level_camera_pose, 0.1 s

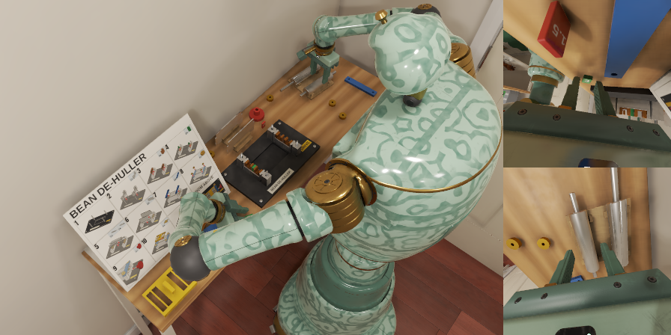R 241 1223 1197, 1 100 0, -65 0 76, 47. L -11 1266 666, 66 70 28, -38 -2 93, 26. Base. Camera 1286, 0 83 55, 100 0 0
R560806549501600500435500576047 L497817417566570528462498593026 B500500500

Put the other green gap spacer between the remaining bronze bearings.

L497817417566570528462498593011
